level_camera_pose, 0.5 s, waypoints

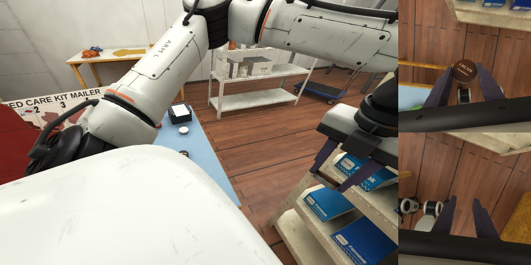R 468 345 -233, 0 100 0, 45 0 -89, 35. L 306 299 194, 13 99 7, 54 -1 -84, 48. Base. Head 60 40. Camera 506, 0 64 77, 100 0 0
R617586192500600500545500411035 L576575299513599507554499416048 B500500500 E500500

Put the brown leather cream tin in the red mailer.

R617586192500600500545500411034 L576574299513599507554499416039 B490498666
